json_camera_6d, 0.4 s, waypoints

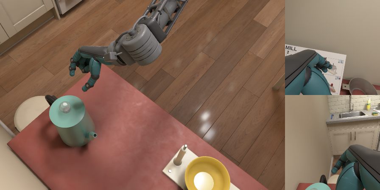R -175 -43 741, -50 73 47, -63 -68 37, 31, tips 15 15 124, 15 78 125, 6 44 74, -10 40 66. L 323 273 516, -62 15 77, 32 -84 43, 96, tips 15 12 123, 21 -106 124, 4 -106 125, -13 -107 122. Camera 915, 2 -47 -88
{"right": {"position": [-0.175, -0.043, 0.741], "rotation": [-0.586, 0.111, -0.802, -0.635, -0.679, 0.370], "gripper": 0.031, "thumb": [0.015, 0.015, 0.124], "index": [0.015, 0.078, 0.125], "middle": [0.006, 0.044, 0.074], "ring": [-0.010, 0.040, 0.066]}, "left": {"position": [0.323, 0.273, 0.516], "rotation": [-0.714, -0.513, -0.477, 0.320, -0.844, 0.430], "gripper": 0.096, "thumb": [0.015, 0.012, 0.123], "index": [0.021, -0.106, 0.124], "middle": [0.004, -0.106, 0.125], "ring": [-0.013, -0.107, 0.122]}}

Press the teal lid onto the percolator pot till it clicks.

{"right": {"position": [-0.174, -0.045, 0.740], "rotation": [-0.581, 0.102, -0.808, -0.636, -0.676, 0.372], "gripper": 0.031, "thumb": [0.015, 0.015, 0.124], "index": [0.015, 0.077, 0.125], "middle": [0.006, 0.044, 0.073], "ring": [-0.010, 0.041, 0.065]}, "left": {"position": [0.323, 0.273, 0.516], "rotation": [-0.714, -0.513, -0.477, 0.319, -0.844, 0.430], "gripper": 0.096, "thumb": [0.015, 0.012, 0.123], "index": [0.021, -0.106, 0.124], "middle": [0.004, -0.106, 0.125], "ring": [-0.013, -0.107, 0.122]}}
